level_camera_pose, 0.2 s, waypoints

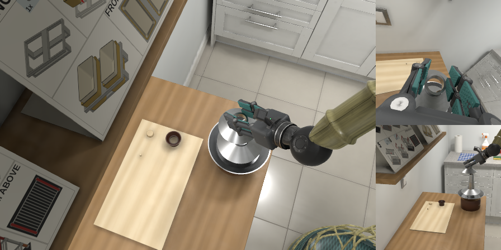R 117 825 395, -57 57 60, 73 1 68, 43. Camera 1196, -2 91 41, 100 2 0
R529706349443557560573501568043

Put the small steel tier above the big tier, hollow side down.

R535710353444557561574500568033
